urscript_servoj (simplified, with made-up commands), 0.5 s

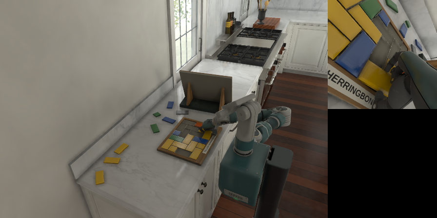R joints 107 112 -118 133 -133 57 -153, 362 -421 24, 0 -26 -97, 100 1 -1, 28, tips 16 18 107, 16 77 108, 6 45 63, -10 42 56, -22 42 51. Torso joints 710. Base. Camera -98 814 1110, 45 -70 -55, -86 -51 -6
servoj([1.8612, 1.9530, -2.0573, 2.3131, -2.3149, 1.0017, -2.6732])
rq_move(180)
set_thumb([0.016, 0.018, 0.107])
set_index([0.016, 0.077, 0.108])
set_middle([0.006, 0.045, 0.063])
set_ring([-0.010, 0.042, 0.056])
set_little([-0.022, 0.042, 0.051])
set_torso([0.710])
set_base([0.000, 0.000, 0.0000])

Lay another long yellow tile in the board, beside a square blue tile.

servoj([1.8674, 1.9298, -1.9664, 2.3138, -2.2358, 1.0756, -2.6852])
rq_move(168)
set_thumb([0.016, 0.015, 0.109])
set_index([0.015, 0.080, 0.111])
set_middle([0.006, 0.044, 0.070])
set_ring([-0.010, 0.042, 0.062])
set_little([-0.022, 0.040, 0.055])
set_base([0.000, 0.000, 0.0002])
